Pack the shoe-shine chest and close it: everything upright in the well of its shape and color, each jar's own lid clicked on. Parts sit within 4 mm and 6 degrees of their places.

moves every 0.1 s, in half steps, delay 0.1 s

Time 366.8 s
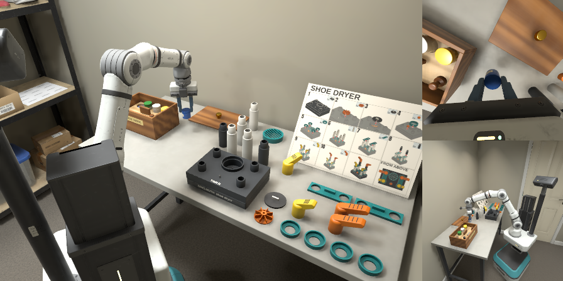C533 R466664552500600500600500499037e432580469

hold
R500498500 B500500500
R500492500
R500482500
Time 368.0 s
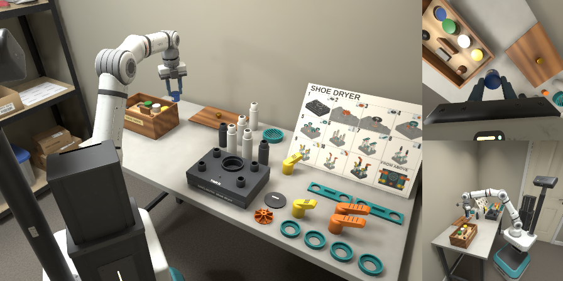C533 R450646563500600500589500545037e425582474

R395514569500410500500
R396516571500410500500
R394518572500410500500
R396516571500410500500
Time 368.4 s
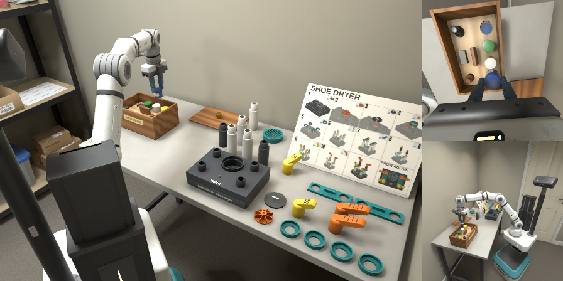C533 R429649577500600500545500589037e418591486

R401514565501416502500
R412510559501424502500
R439508542501446502500
R465504524500468500500
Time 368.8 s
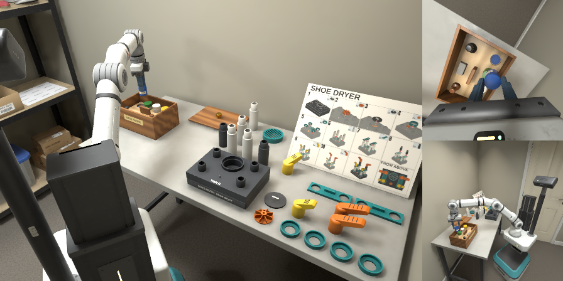C533 R410652590500600500491500600037e411603498

R488500507
R497498502
hold
hold
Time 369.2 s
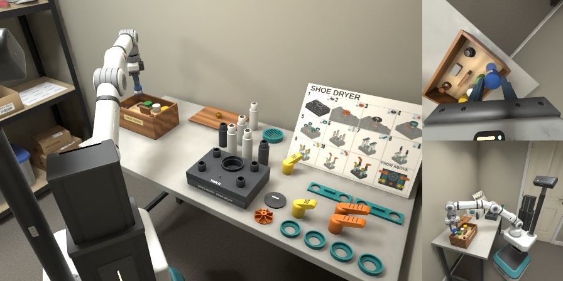C533 R407652592500600500482500598037e410605499

hold
hold
R502498499
hold
R502498499
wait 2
R500516496
R499536491
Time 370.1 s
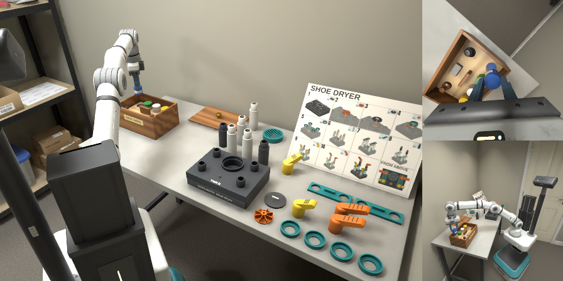C533 R408653591500600500483500598037e410604499

R498556492
R499564498
R500558500
R500542500
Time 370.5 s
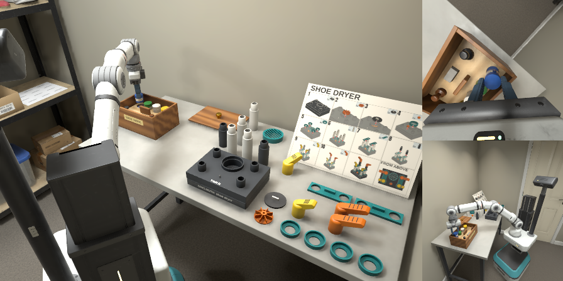C533 R407665591500600499483501598037e410602498

R500526500
R500522500
R500514500
hold
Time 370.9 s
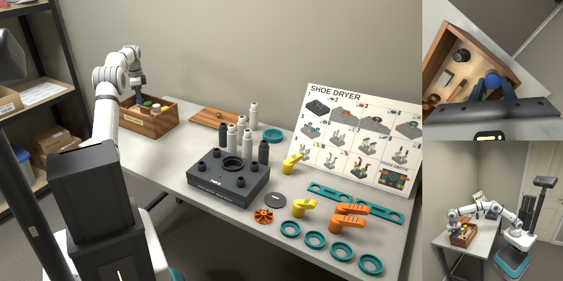C533 R407670590500600500483500598037e410602498

hold
R500500500500500500510
R502500499500500500506
hold
hold
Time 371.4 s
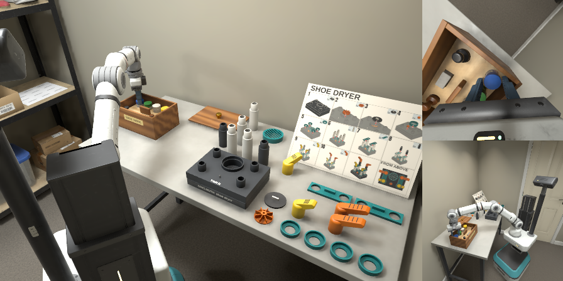C533 R407670590500600500483500598045e410602498

R500498500
hold
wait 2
R500490500
R500476500
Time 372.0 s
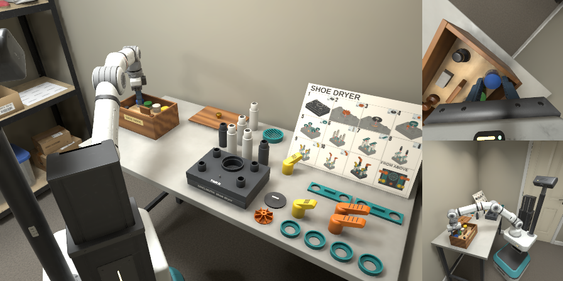C533 R407669590500600500483500598043e410603498

R500448500
R501428497
R503428498
R511444495
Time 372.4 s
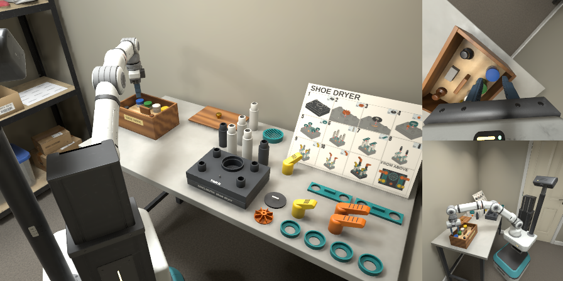C533 R408657590500600500483500598043e410602497

R536468494
R567486487
R605498480500502500500
R628502476500504500500
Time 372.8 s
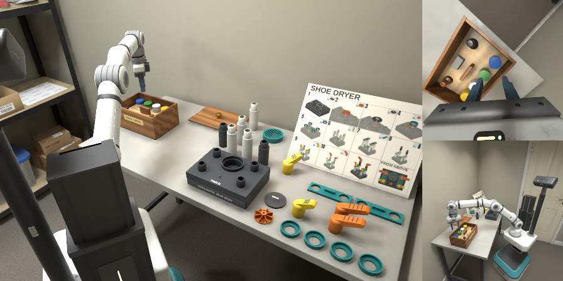C533 R420653588500600500483500599043e416600495

R643504474500504500500
R645508473502504499500
R645516473502504499500
R645520473499504498500
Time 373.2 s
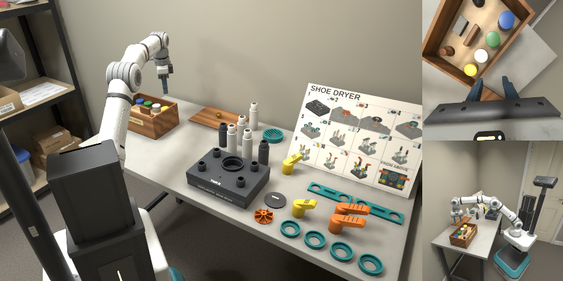C533 R448655583500600501486499599043e428597491

R646524474499504498500
R646526474499504498500
R645524473500504500500
R641522475500504500500
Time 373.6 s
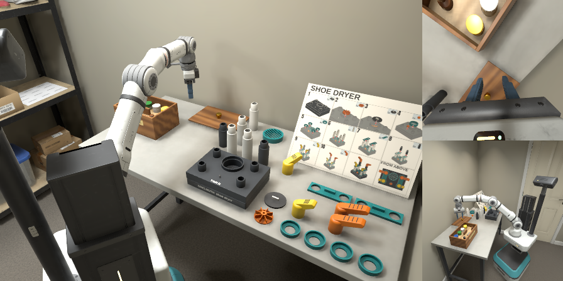C533 R477660577500600500489500599043e442602491

R631520476
R613516478501502497500
R577508484501502497500
R542504493
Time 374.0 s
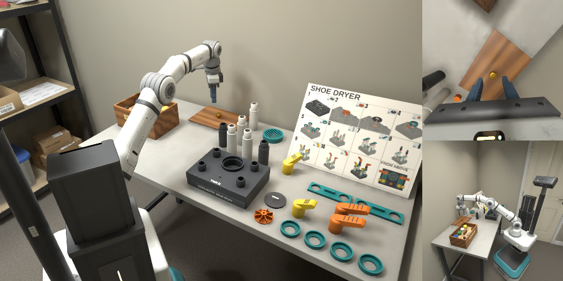C533 R500663573500600500490500600043e454610492

R515500498
hold
hold
hold
hold
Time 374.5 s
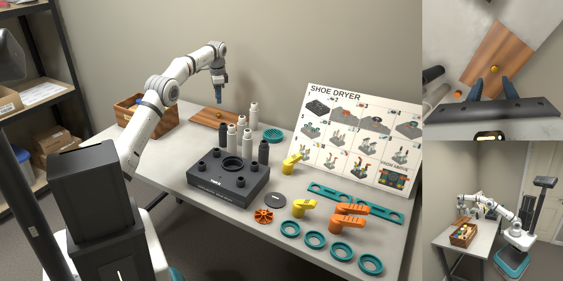C533 R502663573500600500491500600043e455611492

hold
R499518503
R499538505
R498562508498500501500
R501572509
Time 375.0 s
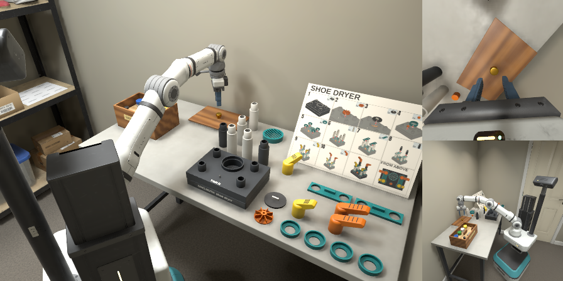C533 R502670574500600500491500600043e455612493

R501574506
R501566502
R500548500
R500530500
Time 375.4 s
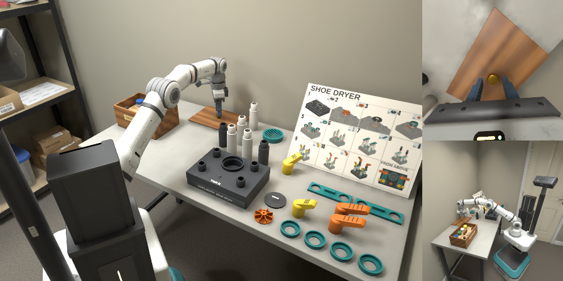C533 R502683574500600500491500600043e455614494

R500516500
R500508500
hold
R500502500
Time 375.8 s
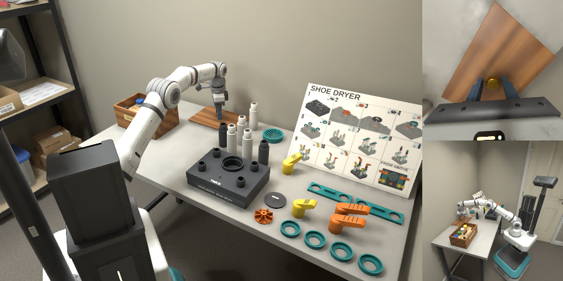C533 R502685574500600500491500600043e455614494

R500500500500500500473
hold
hold
hold
hold
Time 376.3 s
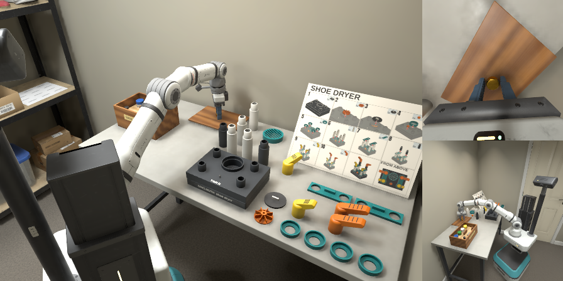C533 R502686574500600500491500600028e455615495

hold
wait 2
R500492500
R499480498
R499448498
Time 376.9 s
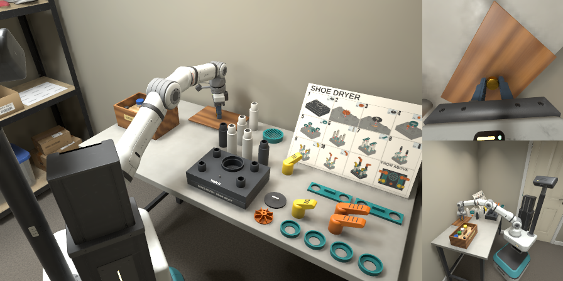C533 R502685574500600499491501600027e455614494

R499414498
R496384500
R485372498
R453376496
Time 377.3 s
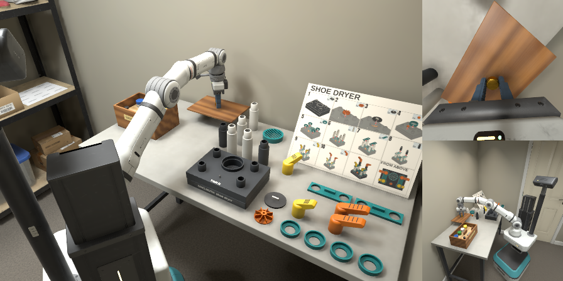C533 R501664574500600500491500600027e454613494

R417392494
R380424491
R358454490
R348480489
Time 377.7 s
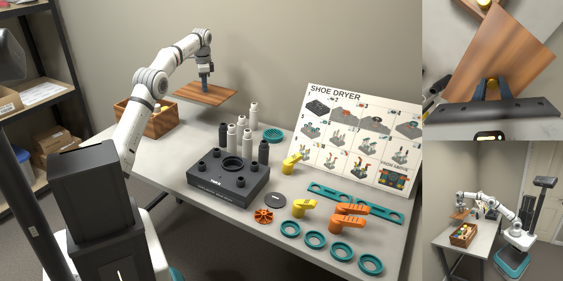C533 R480649573500600500491500600027e442598488

R348492489
R348498489
R347496488
R347498490
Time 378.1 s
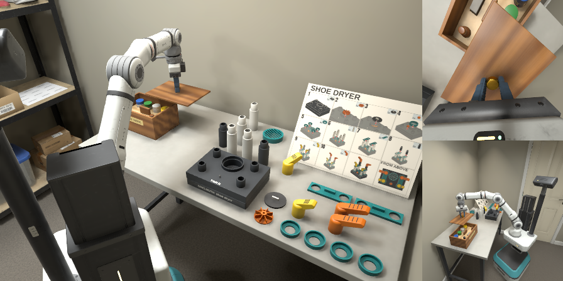C533 R449648571501600500491500600027e427587480

R351502490501498502500
R368516491
R392528491
R431534495
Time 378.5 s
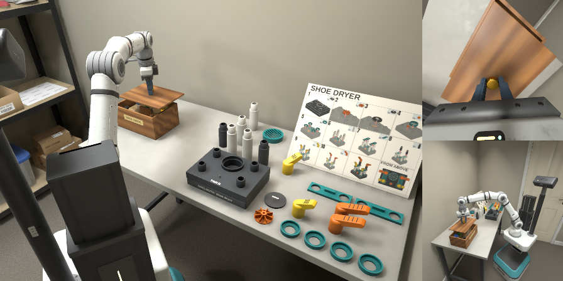C533 R422651569501600500490500599027e416583476

R466526498
R493512500
R500502500
hold
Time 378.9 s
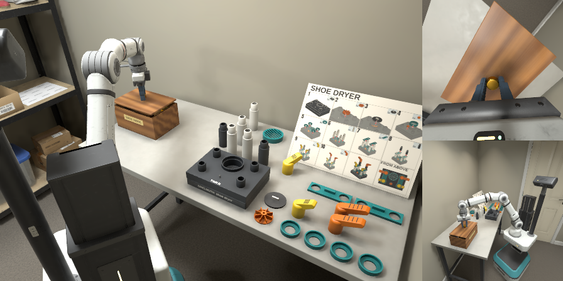C533 R418655569500600500490500599027e414583476

hold
R499496503497500507500
R498496508494502513500
R500502507496502512500
R501508502
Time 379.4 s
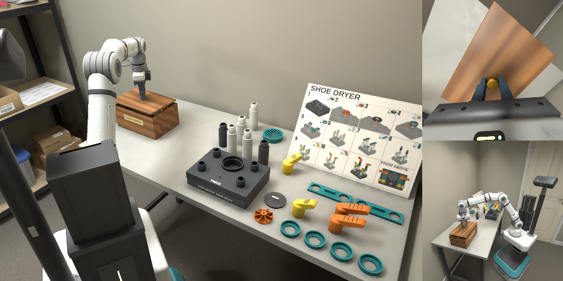C533 R418655570494600498491502600027e416585479

R506504499
R513502502
R511504503501500497500
R504506500502500492500
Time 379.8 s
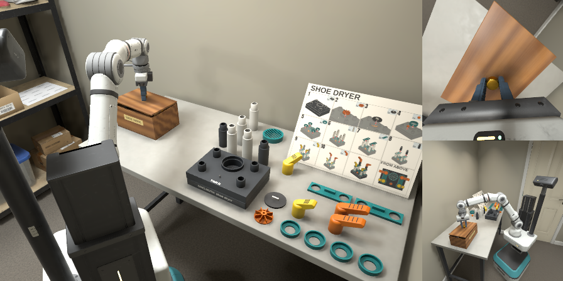C533 R419656570493600498490502600027e416585479

R503506498503500489500
R502508496504500491500
R501506497503500493500
R499506498
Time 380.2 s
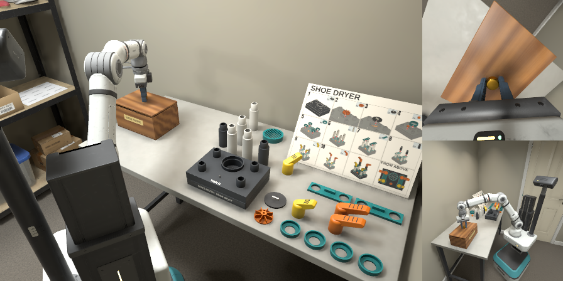C533 R418658570499600500490500600027e415584478

hold
hold
hold
R501500497500500500511
hold
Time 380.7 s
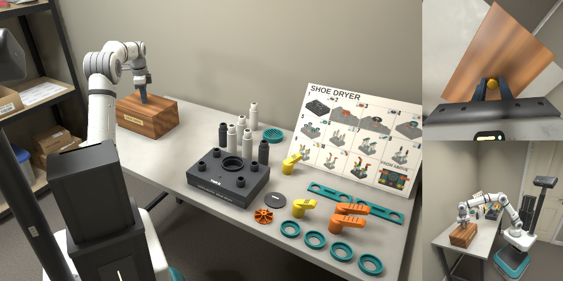C533 R418659570500600500490500600027e415584478

hold
R500498500
hold
R500500500
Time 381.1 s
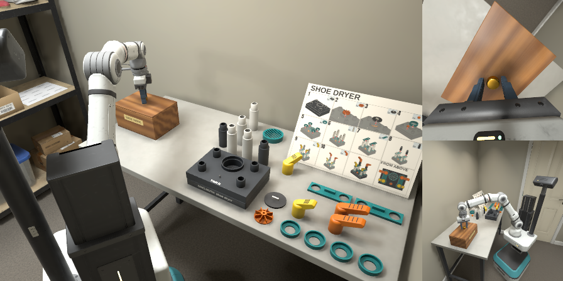C533 R418659570500600500490500600038e415584478

hold
hold
hold
R500480500500500500506
R499460498500500500516
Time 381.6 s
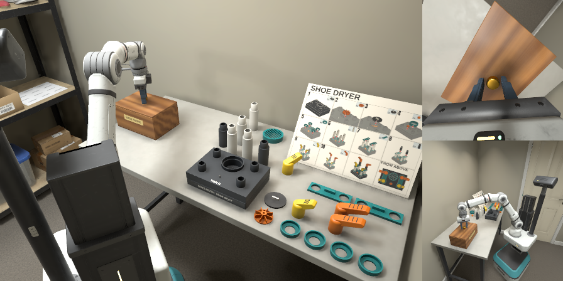C533 R418658570500600500490500600038e415584478

R499436491
R500428481500500500538
R499418461
R498416443500500500540
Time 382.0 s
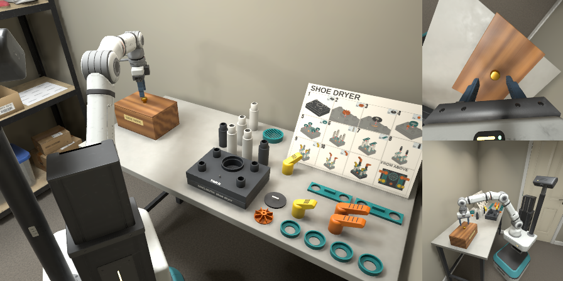C533 R418644566500600500490500600069e414581473

R497420434
R498432438500500500532
R500448453
R499462468
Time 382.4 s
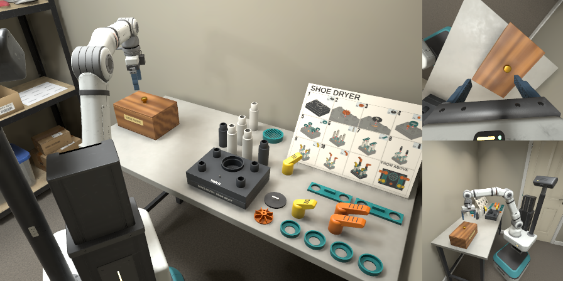C533 R418630555500600501490499600105e414574461

R500480484
hold
hold
hold
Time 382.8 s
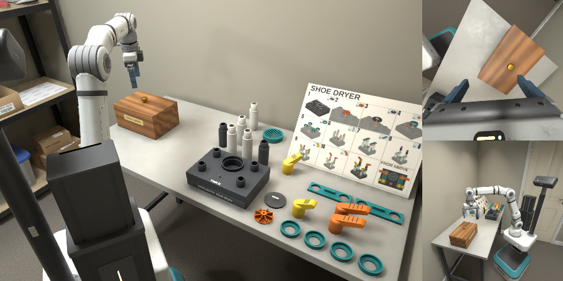C533 R418628553500600500490500600110e414573459

hold
hold
hold
hold
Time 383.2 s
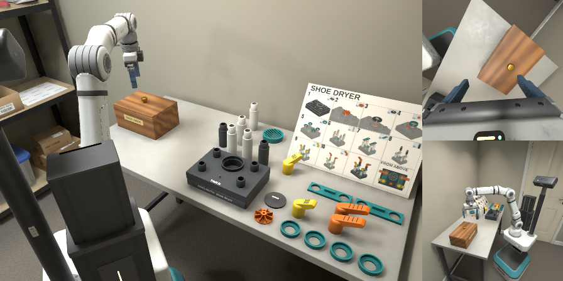C533 R418628553500600500490500600110e414574459

hold
hold
hold
hold
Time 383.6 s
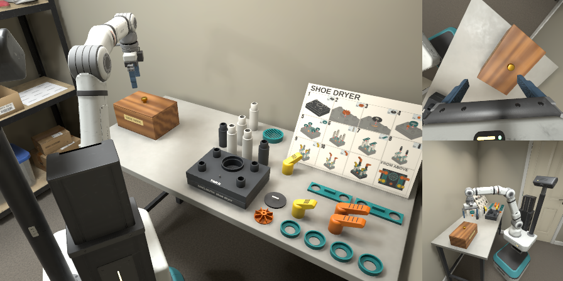C533 R418628553500600500490500600110e414574459

done
